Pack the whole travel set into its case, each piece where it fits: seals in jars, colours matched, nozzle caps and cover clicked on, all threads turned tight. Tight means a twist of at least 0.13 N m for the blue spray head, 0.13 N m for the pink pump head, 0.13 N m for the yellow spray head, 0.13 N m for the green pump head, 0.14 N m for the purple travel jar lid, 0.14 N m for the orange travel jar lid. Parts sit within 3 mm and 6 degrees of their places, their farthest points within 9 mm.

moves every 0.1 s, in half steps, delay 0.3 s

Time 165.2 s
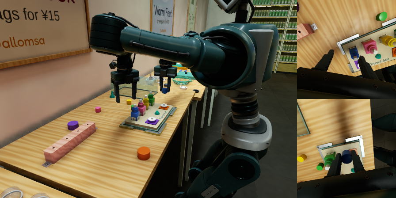C522 R523584489501600500592499462027e566523553 L475580445502600501581498559066e477508372

R435478424 L396518481499428503500e495512516
R435476424500498500500 L396518481499428503500
R436476425 L397516483499428503500
R435476424500500500500 L397518483499426503500
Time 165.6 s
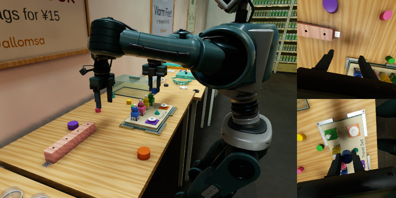C522 R508579472502600500592499461027e548521537 L452584441501600501535499594066e477511372

R437482427 L403522485498428501500
R450504441 L425534488498436501500
R465528460498500501500 L451546493499448503500
R482534480 L476544497499466503500
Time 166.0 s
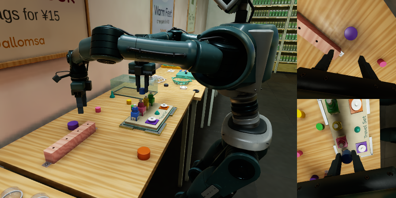C522 R494574455503600500592498462027e536518519 L429588437500600500480500598066e475515379

R494528494 L491534500501482502500
R498522501 L498524501
R501520502 L501518502
R501512502 L501512502
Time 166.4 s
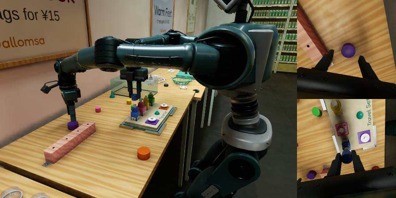C522 R487579448503600500592497462027e532521506 L420597436501600500448501585066e474522388

hold
hold
R500500500
R500502500500500500490 L500502500500500500490
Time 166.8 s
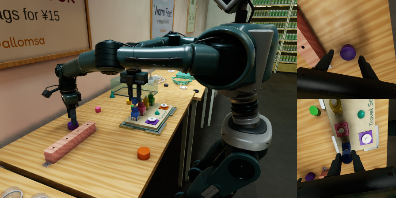C522 R487582448502600500592498462027e532523507 L420600436500600500447500585066e474525389

R500510500 L499514503
R500520500499500503500 L497526506
R500526500 L497532506
R501526502 L499530503500500500484
R500524500 L500516500
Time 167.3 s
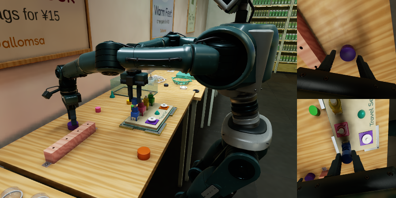C522 R488584448502600500592498462027e532523507 L420602436500600500447500585056e474526389

R500524500
R500522500 L500502500
R500528500
R500530500 L497502499500500500496
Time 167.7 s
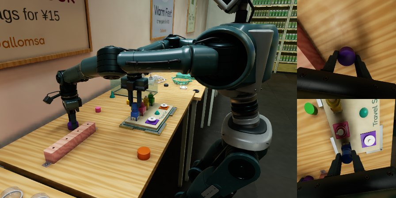C522 R488589448501600499592499462027e532526507 L419607437500600500447500585044e475529392

hold
hold
hold
hold
L494504501
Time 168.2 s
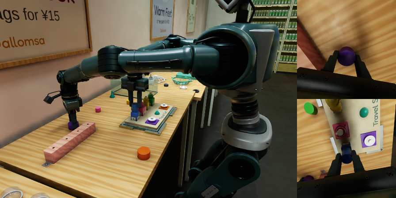C522 R488589448500600499593499462027e532526507 L420607437500600500447500585044e475529392

hold
L496504500
hold
hold
R500516500
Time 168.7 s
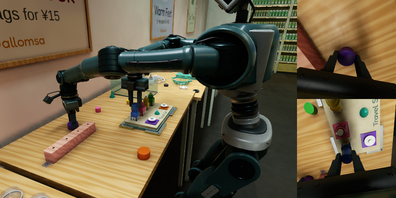C522 R488589448500600499593500462027e532526507 L419607437500600500447500585044e475530392

R500504500501500497511 L497500499499498498500
R500502500 L497480499500490500500
R500498500 L500454500501476502500
R500474500 L504428500499452503500
R498452505501500502513 L512412500498432501500e503438480
R493448533 L530410502500422500500e504430470
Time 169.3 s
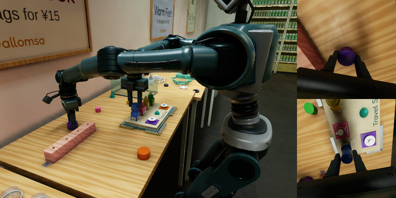C522 R487589448501600500593499462037e532526507 L419606437500600500444500583044e475529392

R487460564 L551418502501418502500
R480488584 L573442504499418503500
R478514597 L589462504498418501500
R476528602 L598482504500418500500
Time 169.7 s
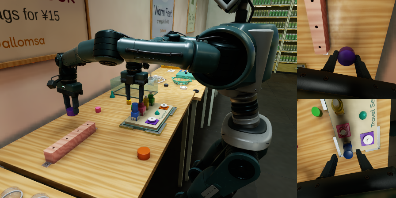C522 R487581451501600500593500462051e533522509 L422587437500600500413500549044e475516386

R474528603498500501500 L600492504501418502500
R475528600 L600500504500418500500e513466474
R476528602 L603502505500416500500e510478481
R478528601 L604502507500418500500e507490480
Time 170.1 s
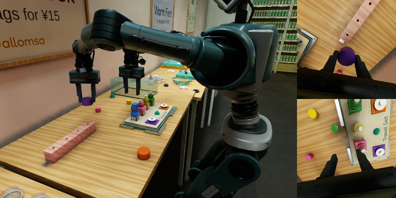C522 R482582472501600500593499462051e537523521 L441578438499600499401499489044e478505375

R478530597 L603502505500418500500e507490487
R480540577 L601500506500418500500e507480496
R488552550 L601500506500418500500e507476505
R495546523 L601500506502418499500e508472511
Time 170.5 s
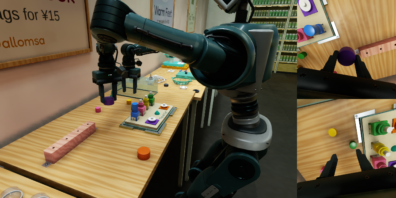C522 R477588494501600499593499462051e542526530 L463578439500600498426499433044e480500370

R497532506 L601504506502418499500
R497524499 L599514505500416500500
R500520500 L587528505500420500500
R500512500 L561544503502432499500
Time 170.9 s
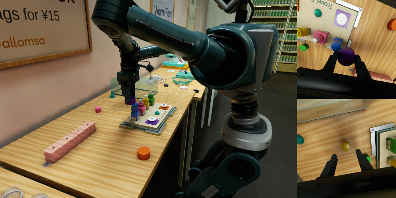C522 R475598506501600499593499462051e544531531 L486578440502600499478499402044e482495371

L532552501502446499500
L513544500502464499500e486530517
L503530501500480500500e487532505
L500522500
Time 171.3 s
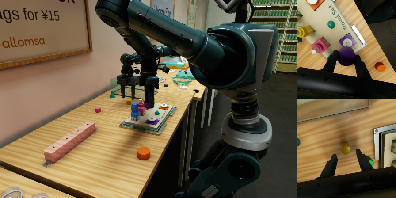C522 R475602506501600499593499462051e543533530 L505584441502600500535499406044e482492379

L501518502
L500510500
hold
L500500500
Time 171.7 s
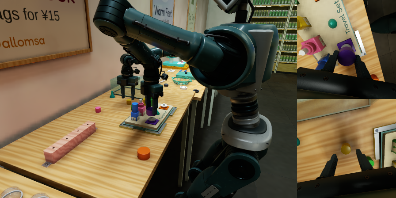C522 R474602506501600499593499462051e543533530 L506591441503600500552499415044e479497382

hold
hold
hold
hold
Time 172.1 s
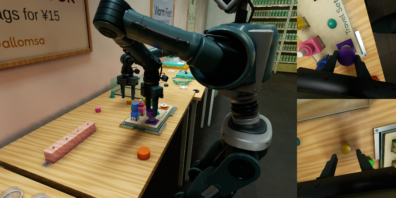C522 R474602506500600499593499462051e543533530 L506593441503600500552499415044e479498383

L502500499
hold
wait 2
R505514509500500500490 L504508503500486500500
R509528516 L505516504501474502500e492520507
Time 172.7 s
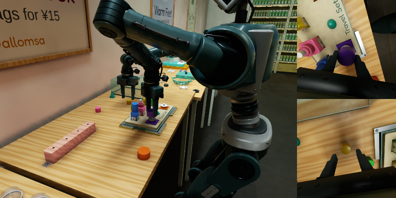C522 R475602506500600499593499462051e543533530 L507593441503600500552499415044e479498383

R505534513 L505520504501470502500e487536498
R502532504500500500481 L501520502503470501500e489540492
R501520497 L500520500502470499500e493532495
R500506500 L500518500500482500500e493534495
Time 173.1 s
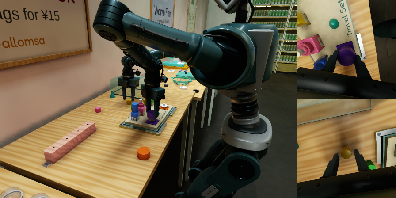C522 R476606508500600499592499462041e544535531 L507595441502600500562499422044e478500384

L500514500500532500500e494532494
L499512498500582500500e497516499
R498504501500500500493 L497510499500606500500e499502503
R500504500500500500504 L499506498500612500500e501496502
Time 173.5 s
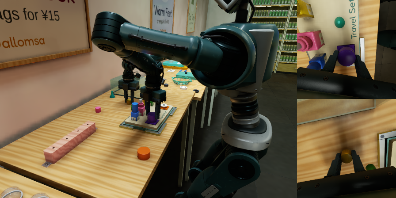C522 R476609508500600499593500462028e544537531 L508598442501600501572500431044e476507382

L499506498501612502500
L498506501501610502500
L498506501499612503500e500492513
L498506501501612502500
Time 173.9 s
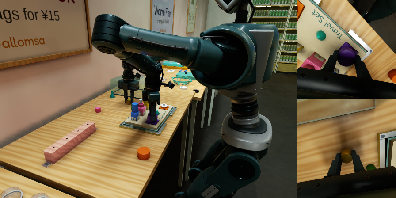C522 R476609508500600499593500462028e544537531 L508599441502600502502502400044e476508382

L498506501501612502500
L498506501503612501500e503492510
L501506502503610501500
L501504502503612501500
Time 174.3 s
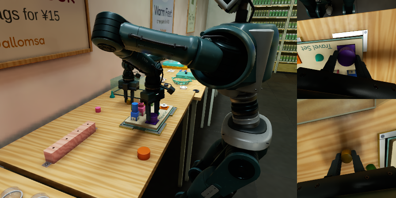C522 R476609508500600499593500462028e544537531 L507599441502600501427502432044e476507383

L501504502501612502500
L501504502502612499500
L500504500502612499500e503494501
L500504500502612499500e499510494
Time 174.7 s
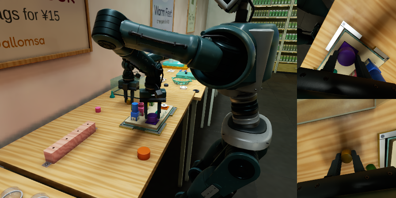C522 R476609508500600499593499462028e544537531 L507599441501600501400501508044e477505384

L500504500500612500500
L500504500500610500500
L500504500500610500500
L500504500502612499500
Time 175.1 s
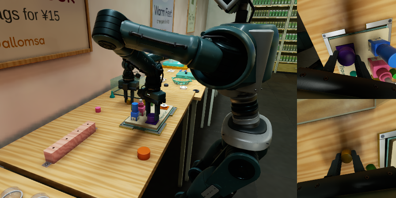C522 R476609508500600499593499462028e544537531 L507599441501600501439500579044e477506384

L500504500502612499500
L500504500500612500500
L500504500500612500500e502490508
L500504500500612500500
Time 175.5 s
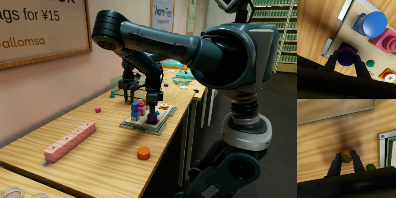C522 R476609508500600499593499462028e544537531 L507599441501600501518498598044e477506383

L500504500500612500500e497514495
L500504500500612500500
L500504500502612499500
L500504500500604500500
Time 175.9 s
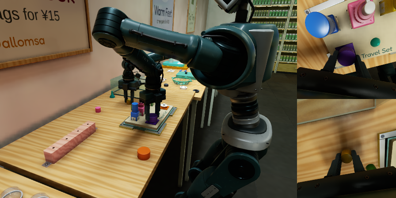C522 R476609508500600499593499462028e544537531 L507599441501600501585499553044e477505384

L500504500500564500500
L500502500500524500500
hold
hold
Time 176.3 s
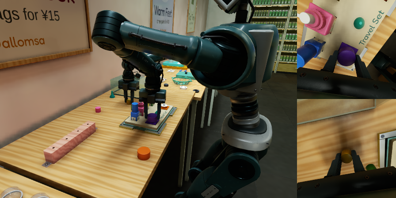C522 R476609508500600499593499462028e544537531 L507599441501600501598499478044e476506383

L503500501500500500510
L503500501500492500508
L501498502500454500500
L500498500500414500500
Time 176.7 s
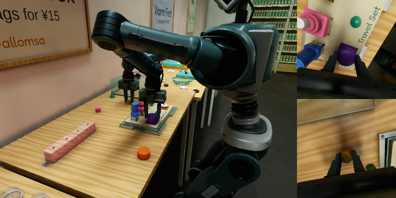C522 R476609508500600499593499462028e544537531 L507599441501600501597499474044e477506383

L500500500502394499500e500504496
L500500500501390497500
L498500501499390498500
L498502501499390498500e498506496
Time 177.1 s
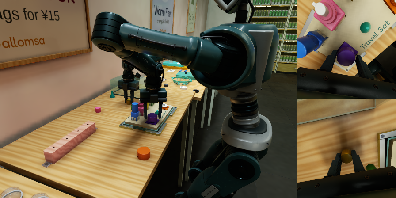C522 R476609508500600499593499462028e544537531 L508599441501600501598499518052e476507383

L500500500500392500500
L500500500500392500500
L500500500499392498500e499506498
L500500500499390498500
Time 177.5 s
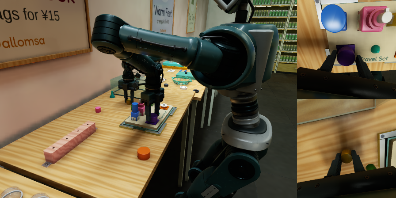C522 R476609508500600499593499462028e544537531 L508599442502600501553498585052e476509382

L500500500500390500500
L500502500500392500500e499508498
L500502500499390498500
L498500501499390498500
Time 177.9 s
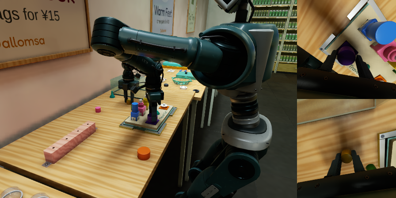C522 R476609508500600499593499462028e544537531 L508599441502600501473499596052e476510381

L500500500500392500500e499506494
L500500500500392500500
L500500500499392498500e500504500
L500500500499390498500
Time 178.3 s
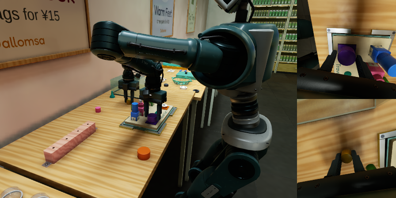C522 R476609508500600499593499462028e544537531 L508599441502600501411501545052e475512380

L500502500500390500500
L500502500500392500500e499510494
L498500501500392500500
L498498501499390498500e500506496
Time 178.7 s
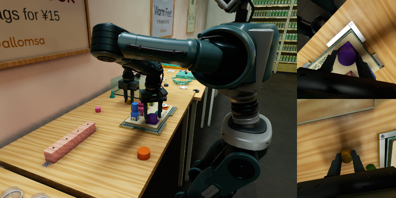C522 R476609508500600499593499462028e544537531 L508599441502600501407502464052e475514380

L500500500499390498500
L501500502500392500500
L500502500500390500500e499508498
L500500500499390498500
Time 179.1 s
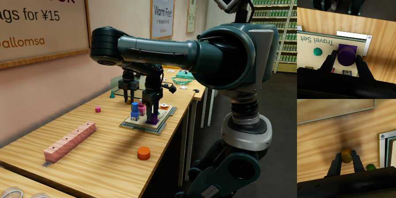C522 R476609508500600499593499462028e544537531 L508599441502600501464502407052e475516379

L500500500499390498500
L500502500499398498500e500506500
L498500501500436500500
hold
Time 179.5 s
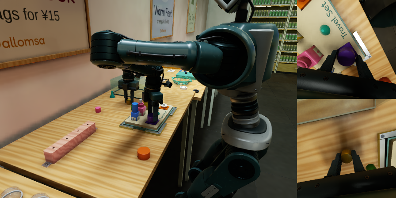C522 R476609508500600499593499462028e544537531 L508599441502600501544501410052e475518378

hold
L500502500500500500489
hold
hold
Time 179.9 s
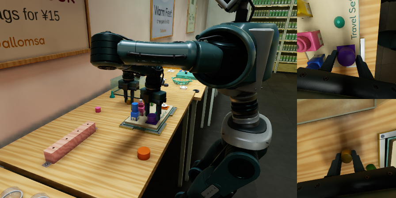C522 R476609508500600499593499462028e544536531 L508599442501600502575500434052e475519378

hold
L500500500500508500500
L500502500500548500495
L500502500500588500500
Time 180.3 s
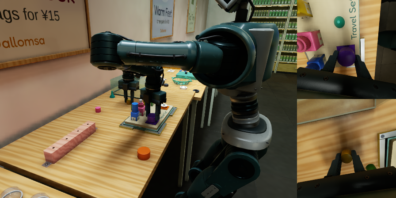C522 R476609508500600499593499462028e544536531 L508599441501600502575500434044e475519378

L500502500500606500500
L500502500501610502500e502490508
L500502500501610502500
L498502501500608500500
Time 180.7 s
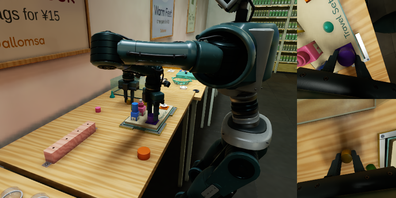C522 R476609508500600499593499462028e544536531 L508599441502600501539501408044e475519378

L499504503500610500500e499486507
L499502503503608501500
L499502503503610501500
L499502503503610501500
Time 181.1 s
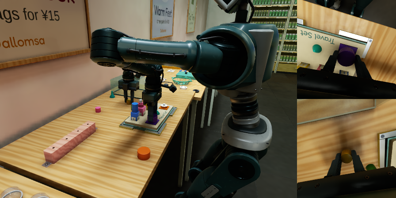C522 R476609508500600499593499462028e544537531 L508599441502600501457501410044e475517379

L499502503503612501500e502488508
L500502504503610501500
L502502504503610501500
L502502504502610499500
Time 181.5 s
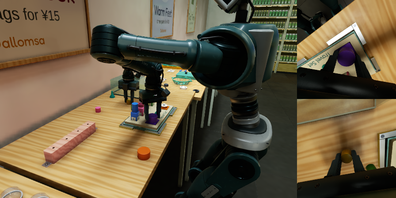C522 R476609508500600499593499462028e544537531 L507599441501600501404502471044e475514380

L500502504502610499500e502492508
L499502503502610499500
L501502502503610501500
L501502502503608501500
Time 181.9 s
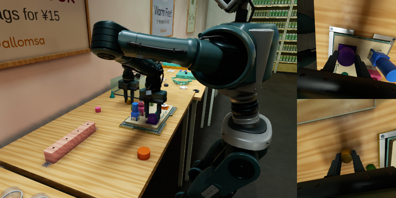C522 R476609508500600499593499462028e544537531 L508599441501600500415501552044e475512381

L501502502502608499500e503490505
L501504502500610500500
L501504502500612500500
L501502502502610499500
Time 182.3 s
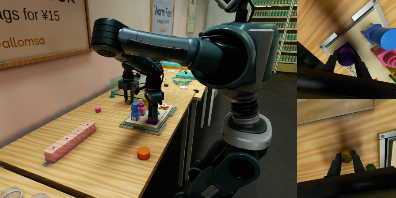C522 R476609508500600499593499462028e544537531 L507599441501600501481499598044e476510381

L500502500502610499500e502490504
L500504500502610499500
L500504500500608500500
L500504500501608502500
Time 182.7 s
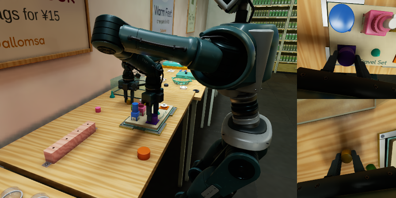C522 R476609508500600499593499462028e544537531 L508599441501600501560498580044e476509383

L500504500500610500500e502492508
L500504500500602500500
L500502500500566500500
hold
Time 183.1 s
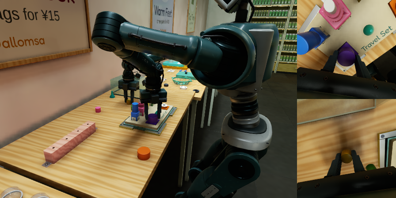C522 R476609508500600499593499462028e544537531 L508599441501600501600499509044e476507384

hold
hold
L497502499500500500510
L497500499502492499508
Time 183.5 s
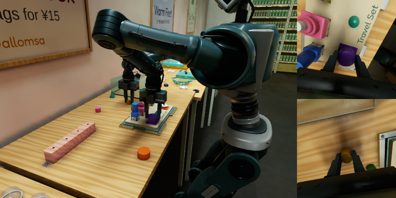C522 R476609508500600499593499462028e544537531 L508599442501600501595499470044e477506385

L500500500502454499500
L501500502500412500500e499502498
L500500500499394498500
L500500500499392498500
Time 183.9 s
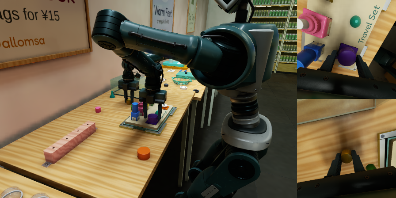C522 R476609508500600499593499462028e544537531 L507599441501600502597499477052e477506384

L500500500499390498500e498504496
L498500501500390500500
L498500501500390500500
L500500500499390498500e498506496
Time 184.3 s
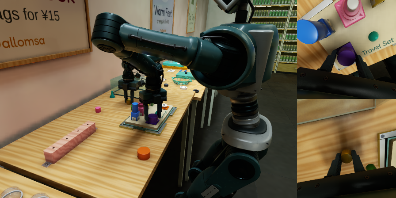C522 R476609508500600499593499462028e544537531 L508599441502600501585498553052e476508383

L500500500499392498500
L501500502500392500500
L500500500500390500500e499508494
L500502500499390498500
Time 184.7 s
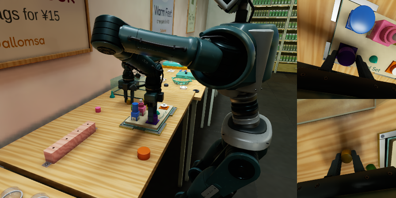C522 R476609508500600499593499462028e544537531 L508599441502600501517499599052e476509382

L500500500499390498500e499506498
L500500500500390500500
L498500501500392500500
L500502500500390500500e499508498
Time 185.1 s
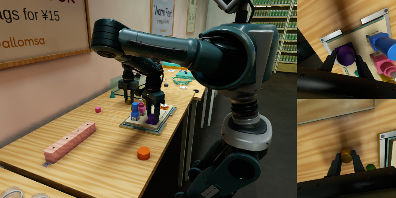C522 R476609508500600499593499462028e544537531 L508599441502600501438500579052e476511381

L500500500500390500500
L500500500499390498500e500506496
L498500501501392497500
L498500501500390500500
